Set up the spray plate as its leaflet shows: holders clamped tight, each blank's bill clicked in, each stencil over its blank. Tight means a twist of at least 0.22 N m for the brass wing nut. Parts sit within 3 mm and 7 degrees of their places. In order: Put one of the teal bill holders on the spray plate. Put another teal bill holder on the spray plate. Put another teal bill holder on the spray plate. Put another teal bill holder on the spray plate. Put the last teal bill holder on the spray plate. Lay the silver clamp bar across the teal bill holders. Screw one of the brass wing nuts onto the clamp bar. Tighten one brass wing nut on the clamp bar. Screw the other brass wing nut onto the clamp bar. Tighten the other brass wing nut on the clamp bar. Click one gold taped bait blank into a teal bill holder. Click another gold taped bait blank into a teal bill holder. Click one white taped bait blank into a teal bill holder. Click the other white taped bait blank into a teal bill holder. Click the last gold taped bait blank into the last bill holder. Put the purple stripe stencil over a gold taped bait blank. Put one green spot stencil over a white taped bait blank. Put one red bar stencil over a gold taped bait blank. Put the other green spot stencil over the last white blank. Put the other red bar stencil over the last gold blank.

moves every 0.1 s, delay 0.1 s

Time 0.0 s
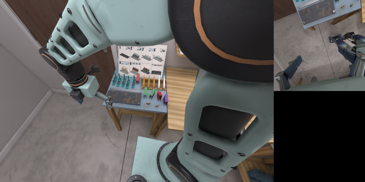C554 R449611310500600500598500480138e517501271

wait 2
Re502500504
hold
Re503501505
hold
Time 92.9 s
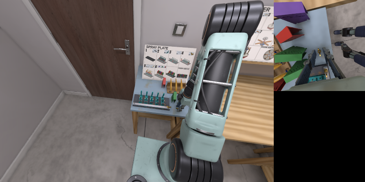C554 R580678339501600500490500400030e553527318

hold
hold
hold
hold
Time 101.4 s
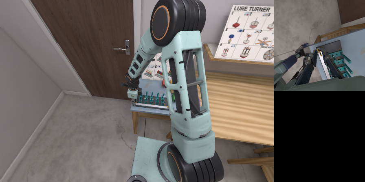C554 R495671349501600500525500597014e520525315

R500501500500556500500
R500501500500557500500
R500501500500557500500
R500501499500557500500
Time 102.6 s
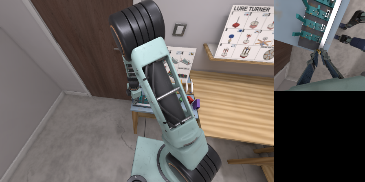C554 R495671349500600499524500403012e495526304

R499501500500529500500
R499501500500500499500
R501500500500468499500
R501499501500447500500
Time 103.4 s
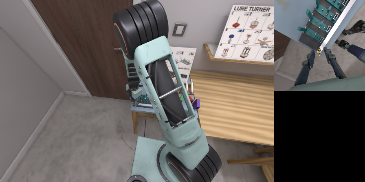C554 R495671349500600499570500429039e502525307

R500500500500442501500
R500500500500442501500
R500500500500441500500
R500500500500442500500
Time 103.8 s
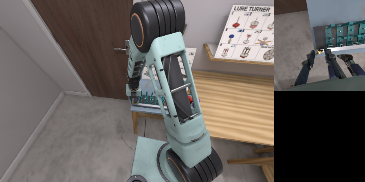C554 R495671349500600500598500522039e511524312

R500500500500441500500
R501500499500442500500
R500500499500442500500
R500500500500456500461
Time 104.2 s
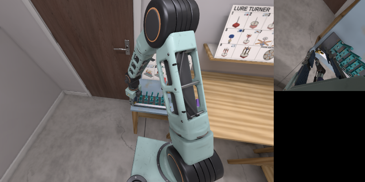C554 R495671349501600500544499590039e520525315

hold
R500500500499511500500
R500500500500537500500
R500500500500552500500
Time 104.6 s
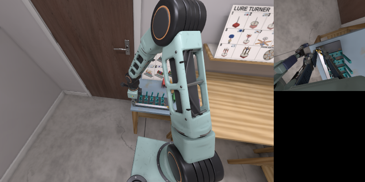C554 R495671349501600500525500597016e521525316

R500500500500556500500
R500500500500556500500
R500500500500557500500
R500500500500557499500
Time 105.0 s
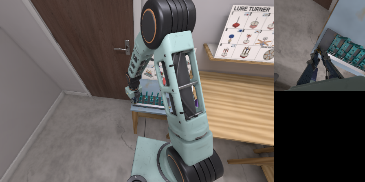C554 R495671349500600500592500539013e512524312

R500500500500557499500
R500500500500556500500
R500501500500556500500
R500501500500556499500
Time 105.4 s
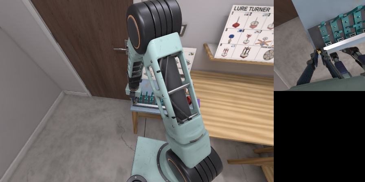C554 R495671349500600500589500454013e504524308

R500501500500556499500
R500501500500556500500
R500501500500557500500
R500501500499544500500
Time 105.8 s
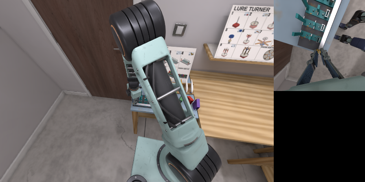C554 R495671349499600500524500403013e496526305

R500501500500521500500
hold
hold
R500501500500505500526
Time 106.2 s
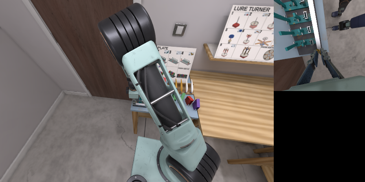C554 R495671349499600500495500400013e494526304

R500501500500506500500
R500501500500482500500
R500500500500455500500
R500499500500444500500
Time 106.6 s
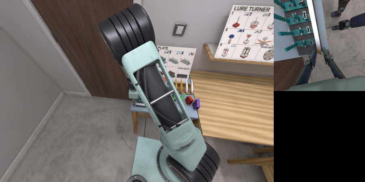C554 R495672349499600500511500401039e497526305

R500499500500441500500
R500500500500441500500
R500500501500441500500
R500500500500441500500
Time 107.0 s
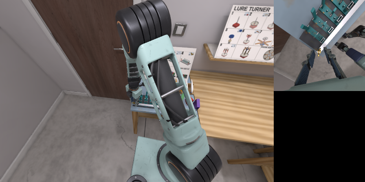C554 R495672349500600500584500446039e505525309

R500500500500441500500
R500500500500441500500
R500500500499442500500
R500500500499442500500
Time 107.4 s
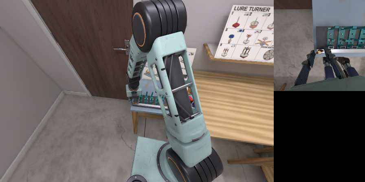C554 R495672349501600500594499533039e513524312

R500500500500441501500e517501507
R500500500500441501500
R500500499500447500461
R500500500500469500500
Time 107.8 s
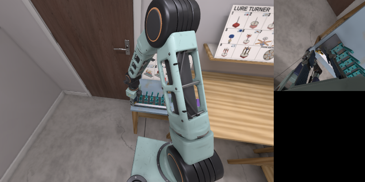C554 R495672349500600500534500594039e520525315

R500500500500495500500
R500500500500524500500
R500500500500547500500
R500500500500556500500
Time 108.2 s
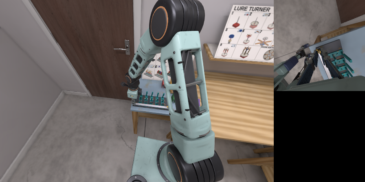C554 R495672349500600500541500591013e518525314

R500500500500557500500
R500500500500556499500
R500500500500557499500
R500500500500556500500
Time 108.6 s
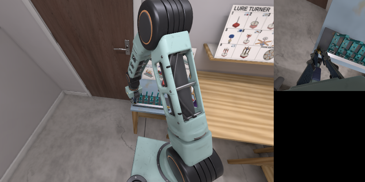C554 R495672349500600500596500528013e510524311

R500500500500556500500
R500500500500556500500
R500500500500556500500
R500500500500556499500
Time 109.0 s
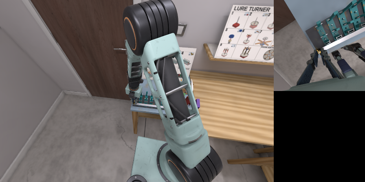C554 R495672349500600500584500445013e502525308

R500500500500556499500
R500500500500556500500
R500500500500552500526
R499500500500537500500
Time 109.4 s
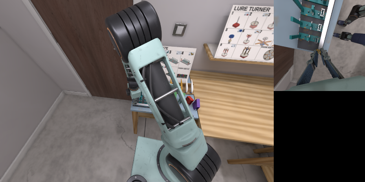C554 R495672349499600500513500401013e494527304

R499500500500517500500
R501501500500484499500
R501500500500455500500
R500500500500443500500
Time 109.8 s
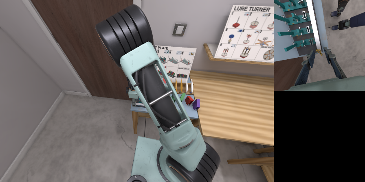C554 R495672349500600500511500401039e496526305

R500500500500441500500
R500500500500440500500
R500499500500441501500
R500500500500441501500
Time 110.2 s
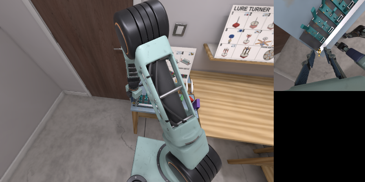C554 R495672349500600500578500437039e502525308

R500500500500442500500
R500500500500441500500
R500500500500441500500
R500500500500441500500
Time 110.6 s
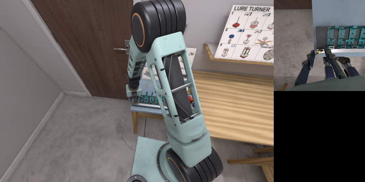C554 R495672349500600500595500533039e512524312

R500500500500441500500
R500500500500442500500
R501500500500446500461
R500500500499468500500
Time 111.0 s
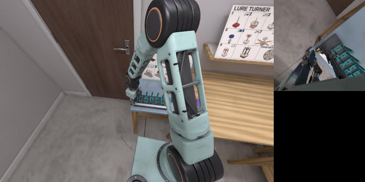C554 R495672349501600501534499594039e520525316

R500500500499496500500
R500500500500525500500
R500500500501546500500
R500500500500556500500
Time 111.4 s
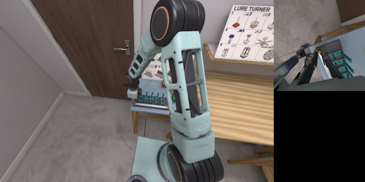C554 R495672349500600500541500591014e518525315

R500500500500557500500
R500500500500556500500
R500500500500556499500
R500500500500556499500
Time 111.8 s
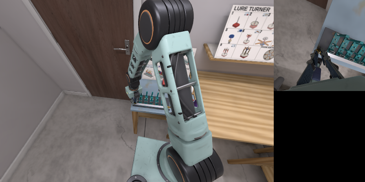C554 R495672349500600500596500528013e510524311

R500500500500557500500
R500500500500556500500
R500500500500556500500
R500500500500556500500
